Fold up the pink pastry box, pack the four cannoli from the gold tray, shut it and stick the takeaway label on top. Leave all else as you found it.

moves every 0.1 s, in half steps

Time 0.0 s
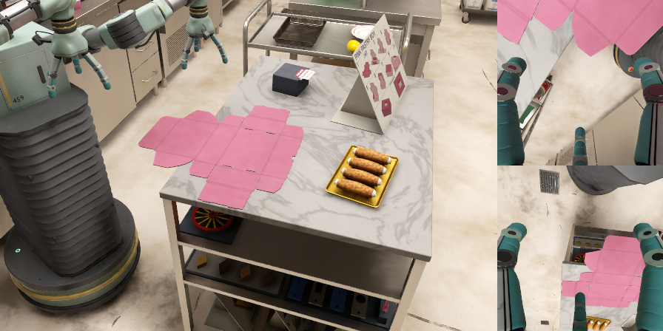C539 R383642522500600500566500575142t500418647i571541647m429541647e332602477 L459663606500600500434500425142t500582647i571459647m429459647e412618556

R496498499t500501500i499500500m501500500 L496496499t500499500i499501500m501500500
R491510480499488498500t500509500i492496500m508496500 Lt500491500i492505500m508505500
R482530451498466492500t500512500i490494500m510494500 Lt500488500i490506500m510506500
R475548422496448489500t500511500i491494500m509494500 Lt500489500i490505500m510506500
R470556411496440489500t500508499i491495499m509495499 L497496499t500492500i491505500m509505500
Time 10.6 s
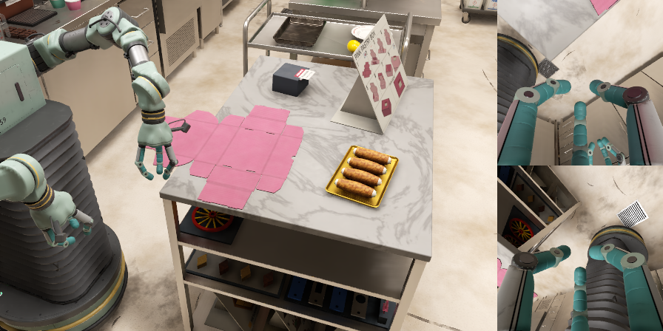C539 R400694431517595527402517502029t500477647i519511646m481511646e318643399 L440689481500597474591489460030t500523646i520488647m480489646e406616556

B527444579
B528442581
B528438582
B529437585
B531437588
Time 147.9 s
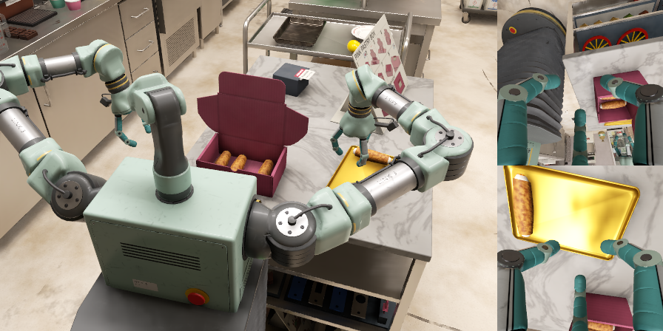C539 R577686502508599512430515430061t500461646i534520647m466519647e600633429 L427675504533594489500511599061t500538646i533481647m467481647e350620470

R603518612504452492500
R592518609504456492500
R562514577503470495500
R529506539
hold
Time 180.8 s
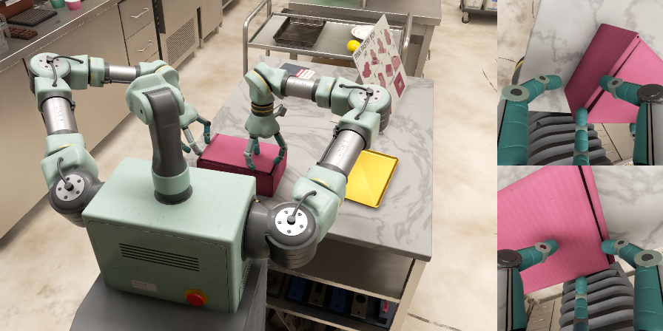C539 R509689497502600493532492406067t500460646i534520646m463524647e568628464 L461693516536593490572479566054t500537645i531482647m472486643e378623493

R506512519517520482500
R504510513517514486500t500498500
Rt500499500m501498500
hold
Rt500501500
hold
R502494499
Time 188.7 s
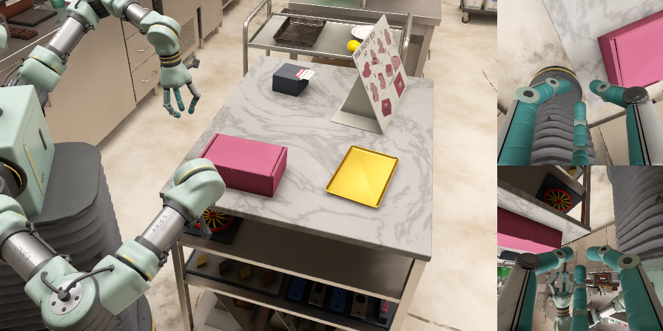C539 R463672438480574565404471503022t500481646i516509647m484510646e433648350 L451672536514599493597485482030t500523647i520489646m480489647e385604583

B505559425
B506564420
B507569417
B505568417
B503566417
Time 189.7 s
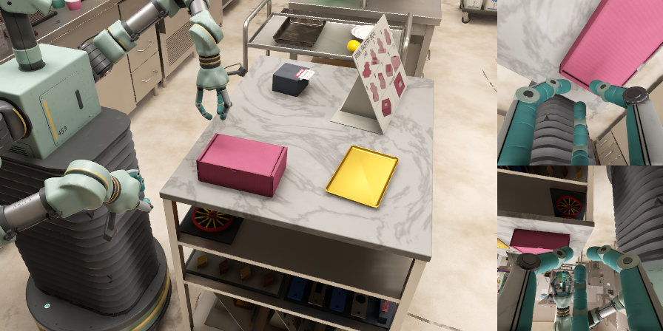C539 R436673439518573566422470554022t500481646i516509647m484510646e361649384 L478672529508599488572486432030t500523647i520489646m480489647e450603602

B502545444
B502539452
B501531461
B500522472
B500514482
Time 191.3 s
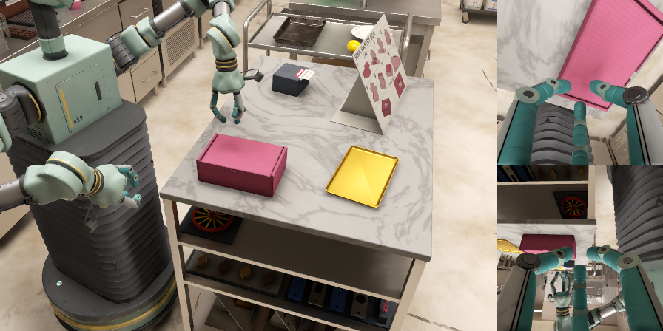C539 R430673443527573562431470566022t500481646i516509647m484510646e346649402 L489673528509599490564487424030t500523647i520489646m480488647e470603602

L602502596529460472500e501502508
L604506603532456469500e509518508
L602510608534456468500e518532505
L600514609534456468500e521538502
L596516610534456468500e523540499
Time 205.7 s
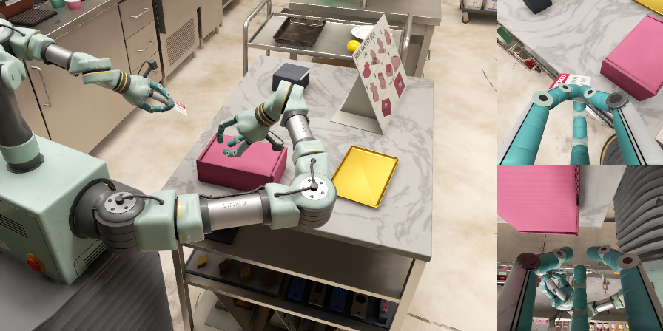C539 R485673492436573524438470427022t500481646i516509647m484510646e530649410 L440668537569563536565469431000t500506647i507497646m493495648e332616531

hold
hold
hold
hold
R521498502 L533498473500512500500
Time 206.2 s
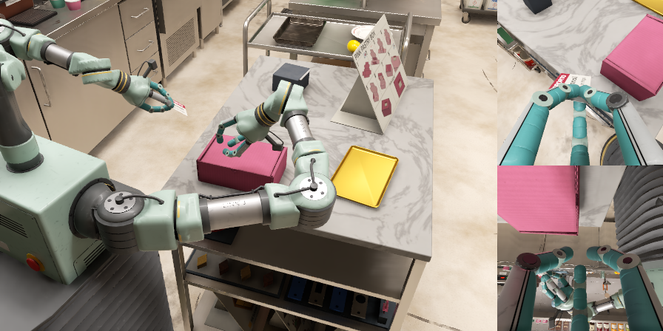C539 R485673492436573524438470427022t500481646i516509647m484510646e530649410 L440668536569563536565469431000t500506647i507497646m493495648e332616531

R546498506 L567500447500524500500
R564498511 L594502426500534500500
R568500516 L602504423502536499500e592504504
R566500521 L602508425499538498500e593508502
R560502525 L602510432499540498500
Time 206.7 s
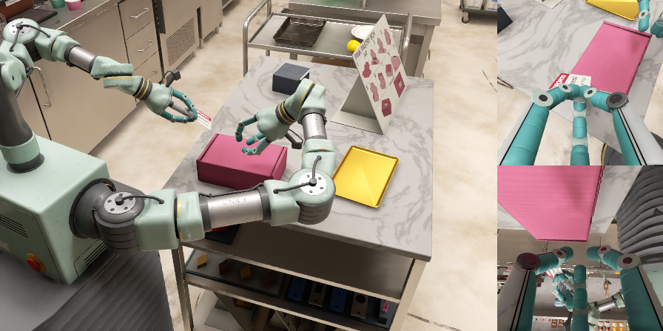C539 R499674495436573524438470427022t500481646i516509647m484510646e530648412 L461670521575563517545469416000t500506647i507497646m493495648e349616532

R556504530 L602516438499542498500
R553510535500502500500 L604520444501542497500t500491495i491504495
R548518539 L602524451501538497500t500490495i490505494m509508494
R540524540500504500500 L596530459499532498500t500490494i489506493m510509493
R514528531 L576542469500520500500e580534487
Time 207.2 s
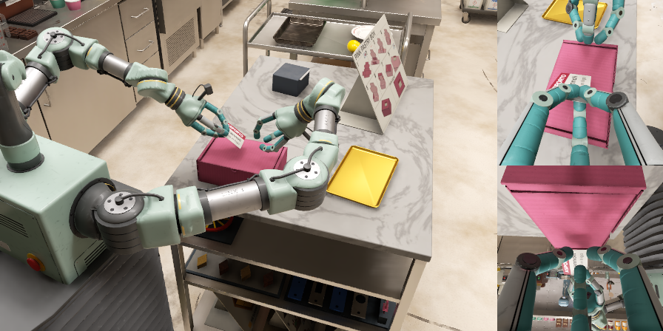C539 R511678503436573525438469428022t500481646i516509647m484510646e528647421 L484676509577563495520469407000t500506647i507497646m493495648e370622530

R486528521 L552554479e562540491
R468526512 L524556488t500491495i490505494m509508494e539536496
R461526510 L503550495501500502500t500492496i493503496m507506496e521534502
R461524510 L492540501502500508500
R463526510 L490532501504500511500t500493497m508506495
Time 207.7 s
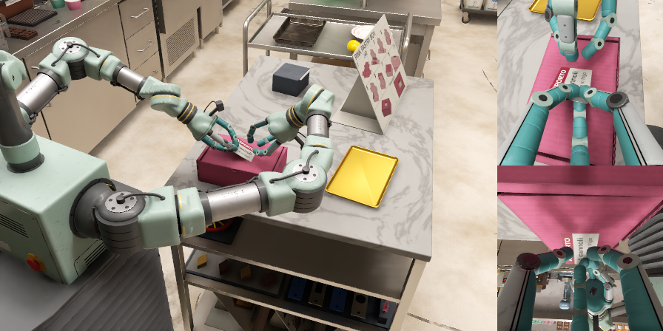C539 R505684506436573525437469428022t500481646i516509647m484510646e528651423 L488687507575565494518470406000t500506647i507497646m493495648e378628529

R471522507 L494520500505500509500
R478518505 Lt500492496m508507495
R484516503
R488516502
R492518501
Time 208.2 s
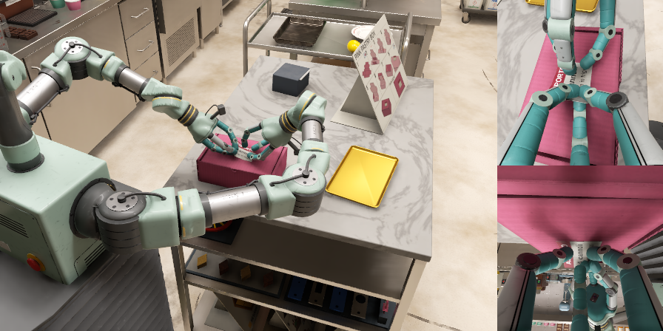C539 R501689508436573525437469428022t500481646i516509647m484510646e527654423 L488689507573568495519472406000t500506647i507497646m493495648e380627528

R494518500
R496512499
hold
hold
Lt500494497i494503497m506505497
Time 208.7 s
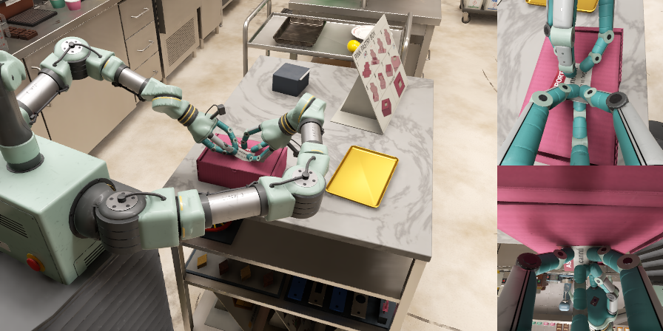C539 R501690508436573526437470428020t500483645i515510646m484510646e527655423 L488689507573568495519472406000t500506647i507497646m493495648e380627528

Rt500497502i502500501 L497498499501500502500t500498499i498501499m502502499
L497498499501500504500t500501500i501500500m499500500
L497496499501500504500t500502500i502499500m498499500
Rt500496502 L495496497501500504500t500500499i500500499m500500499
L495496497501500504500t500501500i501499500m499499500
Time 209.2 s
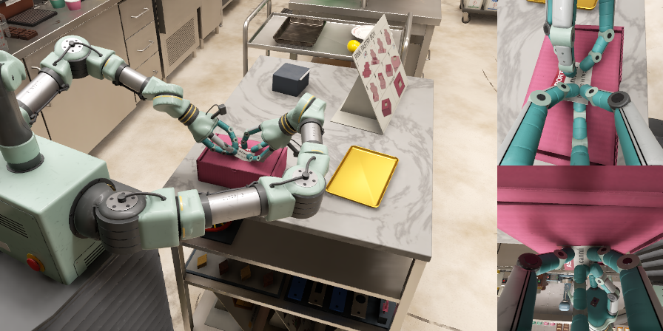C539 R501690508436573526437470428020t500483646i515510646m484510646e527655423 L488689507572570496520474406003t500508647i509496646m491494648e380626527

Rt500495502i503499500 L493496498502500506500t500504500i503498500m497498500
L492494501t500510500i507495500m491496499
Rt500494503i503499501 L492492501502500506500t500504500i501499500m496499498
R495508497497500499500i503499501 L487492500502500506500t500507500i505496500m491497497
L482492502502500508500m491499498
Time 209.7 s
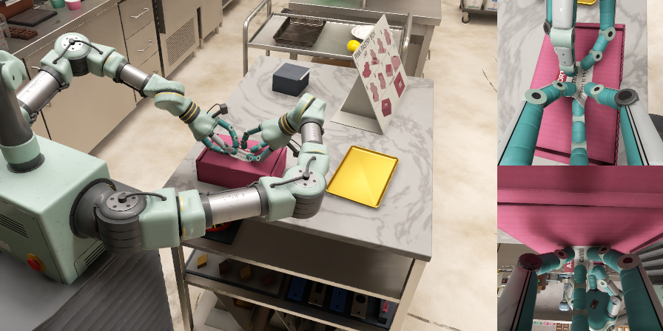C539 R501690508436572526437470428020t500484646i516510646m484510646e527655423 L487688507569572497521476405017t500516647i514492646m486489646e381624526

Rt500493503i504499501 L472492505503500510500i504497500
Rt500492503 L461488510504500513500i502499500m493500499
Rt500491503 L440476517505498517500m493501500
Rt500490503 L429462521505500517500m498501501
L446466515m503501501
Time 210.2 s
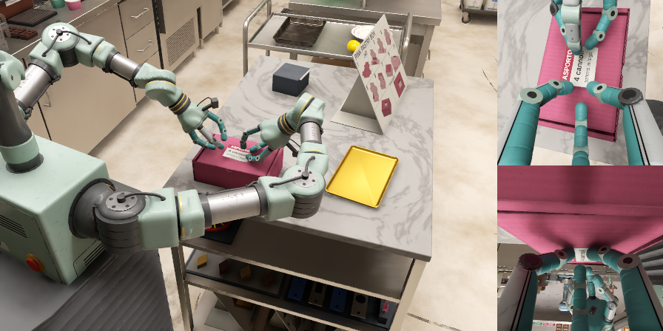C539 R500690508436573525437470428020t500483646i516509646m484510646e527655423 L476684511561579500523482404025t500519647i517491646m479490646e376617526

Rt500490503 L473482507500500506500m505501501
Rt500490503i505499502
Rt500489504i505500502
hold
Rt500489504
Rt500488504
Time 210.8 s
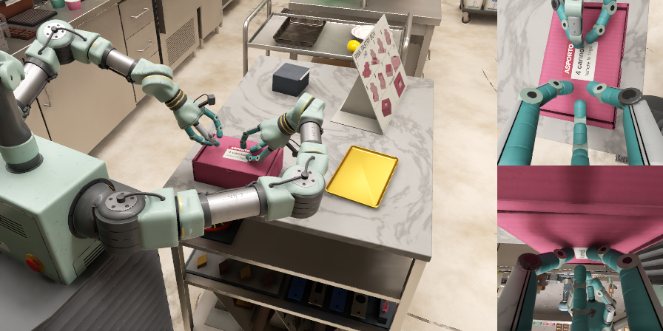C539 R500690508436573525437470428020t500482646i516509646m484510646e527655423 L475683511560580500524482405022t500519647i517491646m483491646e374615526

Ri506500502 L486498502494490502500t500508499i507496500m493496500
L469498508485472505500t500517499i514492500m486492500
Rt500488504 L454498513475456508500t500518500i515491500m484491500
Rt500487504i506501502 L450498514471448509500i511493500
R499508498497502490500 L454498513470446510500
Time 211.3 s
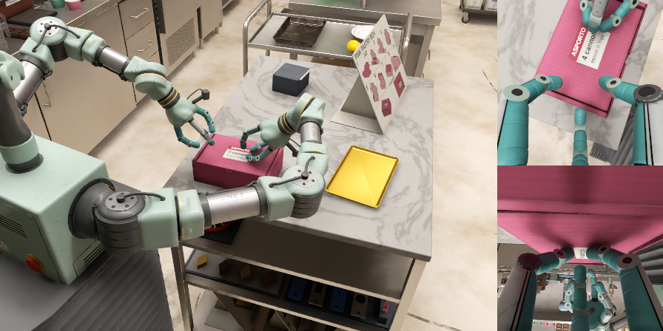C539 R500690508436573525437470428021t500482646i516509646m484510646e527655423 L467683514556583503548470417057t500537647i531482646m468482646e370613527

R496508499491502480500 L459498509470446510500
R491506499488504468500t500487504i506501502 L463500508468446510500e485492500
R489508499486504463500 L466500507470446510500e489492499
R487508500485504461500i506502502 L473500507470446510500e493494498
R487510500485502459500 L477500505470446510500e496498499
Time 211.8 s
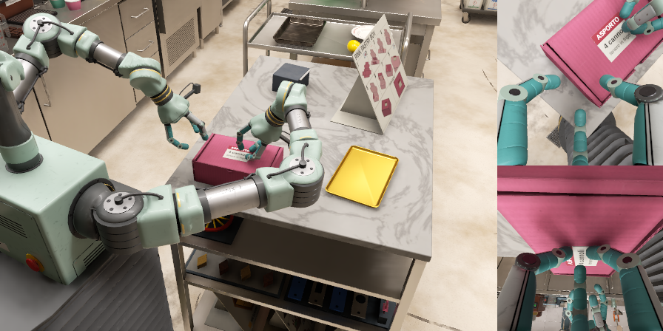C539 R499690508456587520430480432023t500480647i517508647m484510646e527649425 L460683516548588504578459453060t500538647i533481646m467481646e366611526

R488510502485502459500 L480500504470446510500e498502501
R490510501485502461500i505503502 L482502504470446510500e501504502
R490512501483504461500t500490503 L484502503469446508500e503506503
R492512501483504461500t500491503 L489504504469446508500e505506503
R492512502485502461500 L490504501470446510500
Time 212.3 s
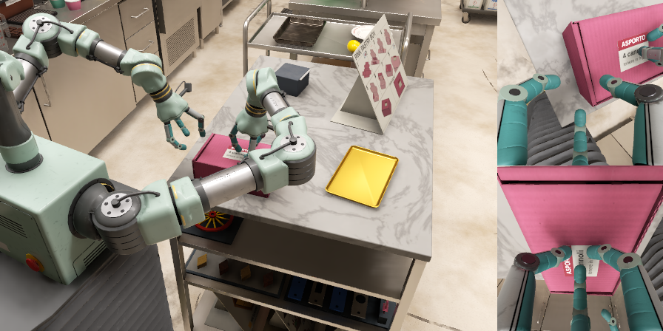C539 R497691508485598510425495434024t500479647i518509647m484510646e523640433 L456684517540591501591460500060t500538647i533481646m467481646e366611527

R494512502486502463500t500493502i504504502 L494506500468448510500
R496512501488502468500 L496506499470448510500
R497510499t500495502 L498506501470448510500
Ri504503502 L498508501470446510500
Rt500499501i501501501m501499500 L497510499470446510500
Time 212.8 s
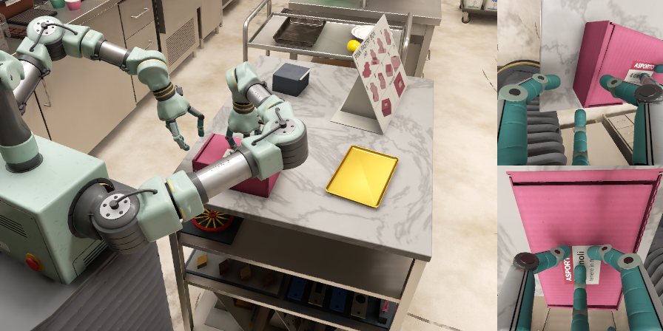C539 R497691509502600504424504435025t500477648i517510647m484510646e519634439 L455686517534594493585472545060t500538647i533481646m467481646e367613527

Rt500506498i494497498m505497498 L503512497473452509500
Rt500507497i493496497m506496497 L509516495479462507500
Rm504497498 L515524493487476504500
Rt500503499i498499499m501499499 L513530494492488502500
Rm499501500 L509532495
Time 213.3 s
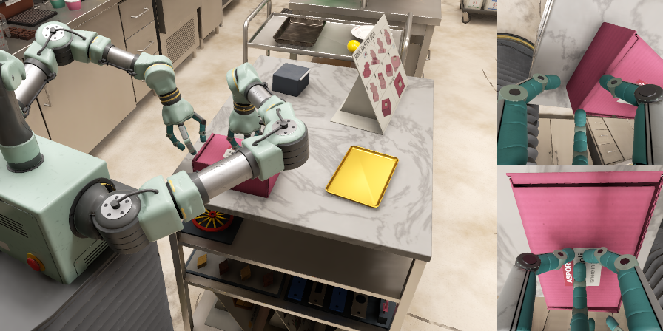C539 R498692509502600505424504435013t500483645i511507644m489506644e519634439 L458692516532594489573483566060t500538647i533481646m467481646e371617528

Rt500497502i505503502m495503502 L503530497
R491504499 L499524498
R480504504t500497502 L497524497
R471506509i503502501 L499522498
R466506513i502502501m498501501
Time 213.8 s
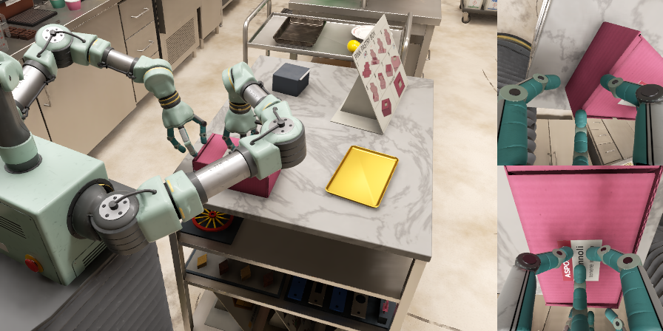C539 R494691509502600505424504435021t500481646i516509646m484509646e519634441 L458693515534593489573481566061t500539646i533481646m466482645e371619529

R464506513m499501501 Lt500499500i499501500
R464506512 L499522498499500504500t500496499i495503499m505502500
R464506512t500499501i501501501 Lt500495499i493504498m506503500
R464508512t500500501
R464508512i501501502 Li497502499
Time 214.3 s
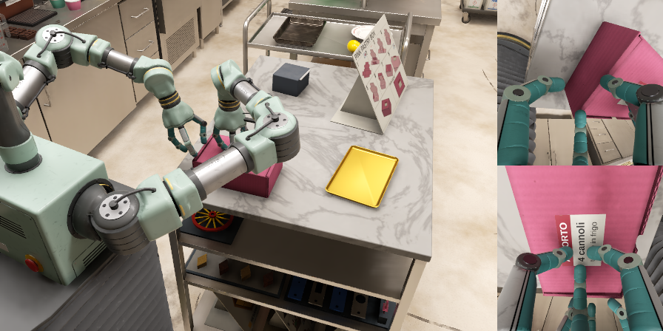C539 R486691512502600505424504435022t500481647i517509646m484509646e516634445 L458693516535593488572481566056t500538646i526485645m467481645e371619529

R464508512m499501501 Lm506503500
R470508510i500502501m499500500 Li501500501m505502501
Lt500496500i502499501m504502501
Ri499504501 Lt500497500
Li502499500
Ri499504501 Lm503501501
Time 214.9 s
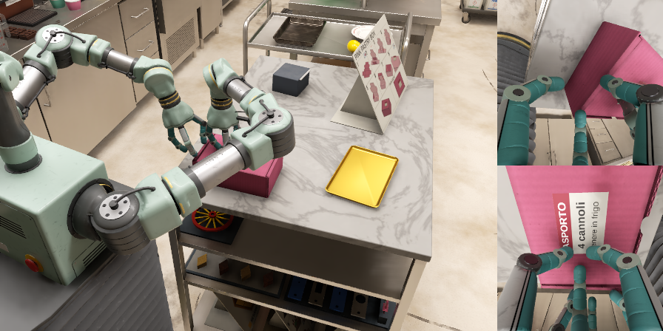C539 R482691514502600504424504435022t500481647i516509647m483509647e513634449 L458693516535593488572481566057t500538646i528484645m467481645e371619529

Ri500504501 Lt500498500i502499500
R497496499i500504501 L499510498
R497476499t500499500 L499488498t500497500i499500500m504502500
R513450494t500492500i508507501m494504500 L496460499t500499501i501499501m502500501
R537424484t500484499i515508500m487508500 L487426500t500508501i509495501m494496501
R558414471t500478499i521509499m480512500 L473402500t500518501i518490501m484491501
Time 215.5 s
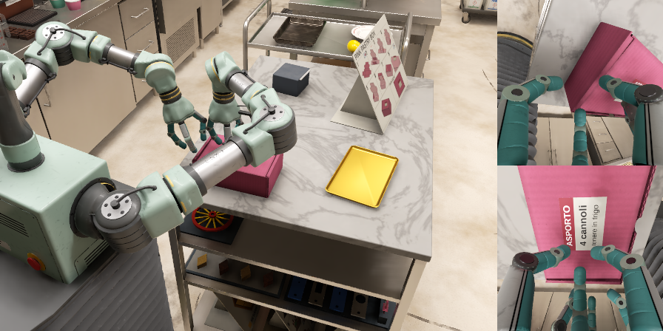C539 R485685513501600504424503435036t500474647i522515648m479512647e514630447 L458688516533594488573483566058t500538647i531482646m468481646e370616528

R572418462t500478499i520509499m480512500 L458398501t500520500i519489500m482490500
R581430457t500486500 L444408501i514492500
R585444450 L432422497m493496500
R584454440 L419436488e424460491
R578462429 L409448479
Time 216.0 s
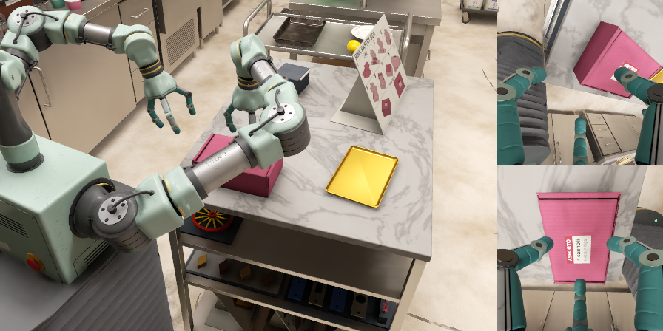C539 R502670503501600504424503435079t500453647i541524647m459524647e519622433 L446669516533594489573483566100t500558647i550471647m450471647e356605525

R573466418 L420464479
R566472412 L451480484
R563478407
R562488405 L497498499
R550492419
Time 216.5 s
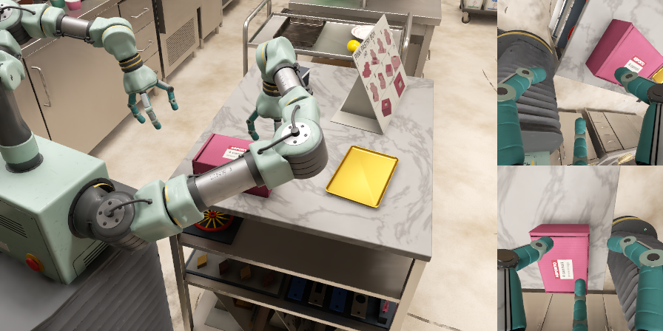C539 R518665484501600504424504435079t500452647i541524647m459524647e525621413 L436664513532594489573483566100t500558647i550471647m449471647e346602524

R527496452
hold
hold
R496496501
hold
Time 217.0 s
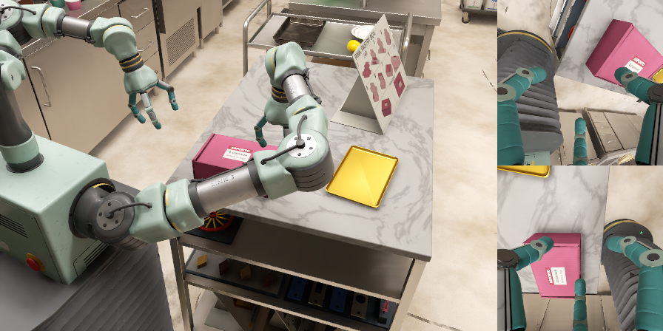C539 R521665478501600504424504435079t500452647i541524647m459524647e526621407 L436664513532594488573483566100t500558647i550471647m449471647e346602524

hold
hold
hold
hold
hold
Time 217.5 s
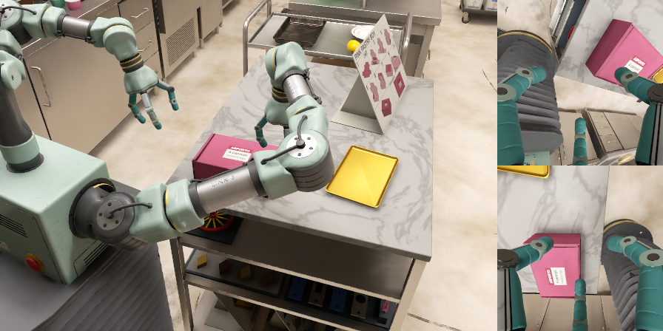C539 R521665478501600504424504435079t500452647i541524647m459524647e526621407 L436664513532594489573483566100t500558647i550471647m449471647e347602524

hold
hold
hold
hold
hold
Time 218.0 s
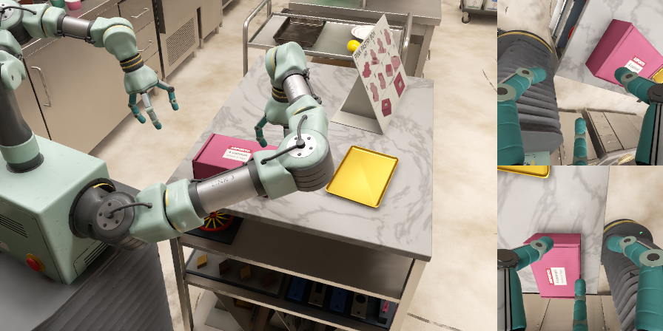C539 R521665478501600504424504435079t500452647i541524647m459524647e526621407 L436664513532594489573483566100t500558647i550471647m449471647e347602524

done
